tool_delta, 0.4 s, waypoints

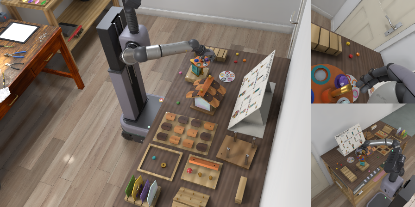R 136 1364 1418, 1 100 0, 92 -1 39, 28, tips 13 19 104, 20 60 106, 5 60 106, -8 34 55. Base. Camera 1527, -10 77 63, 99 13 0

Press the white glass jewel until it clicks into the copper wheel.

R498499515500500500500t499500500i500500500m500500499r500500500 B500500500
